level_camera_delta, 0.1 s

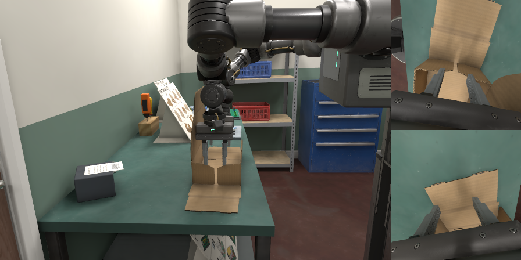R 95 362 1181, -9 97 -24, 98 4 -21, 68. L 50 310 825, 0 100 -1, -99 0 17, 46. Base. Camera 396, -1 24 97, 100 4 0

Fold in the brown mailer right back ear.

R462489507486499511467 L499510500500500499503
